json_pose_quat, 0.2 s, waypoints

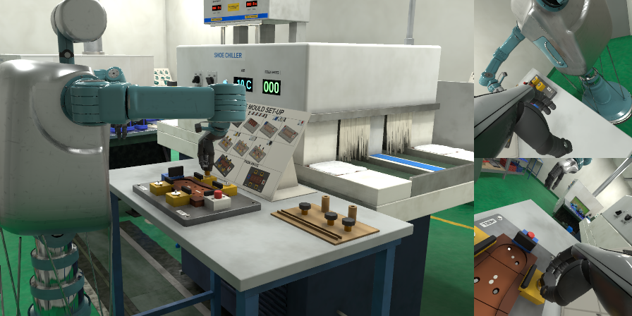R 481 -40 84, 0 -1 -100, 15 99 -1, 24, tips 15 28 124, 24 66 125, 6 66 124. L 315 321 153, 0 0 -100, 18 98 0, 64, tips 15 -7 124, 21 -87 126, 4 -86 125. Base. Camera -230 -1279 442, 54 81 -23, 83 -55 1
{"right": {"position": [0.481, -0.040, 0.084], "rotation": [0.000, 0.075, 0.997, -0.005], "gripper": 0.024, "thumb": [0.015, 0.028, 0.124], "index": [0.024, 0.066, 0.125], "middle": [0.006, 0.066, 0.124]}, "left": {"position": [0.315, 0.321, 0.153], "rotation": [0.001, -0.088, -0.996, 0.001], "gripper": 0.064, "thumb": [0.015, -0.007, 0.124], "index": [0.021, -0.087, 0.126], "middle": [0.004, -0.086, 0.125]}, "base": [0.000, 0.000, 0.000]}

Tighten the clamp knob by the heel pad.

{"right": {"position": [0.480, -0.041, 0.084], "rotation": [0.002, 0.239, 0.971, -0.001], "gripper": 0.009, "thumb": [0.017, 0.043, 0.119], "index": [0.022, 0.057, 0.122], "middle": [0.006, 0.059, 0.122]}, "left": {"gripper": 0.065}}
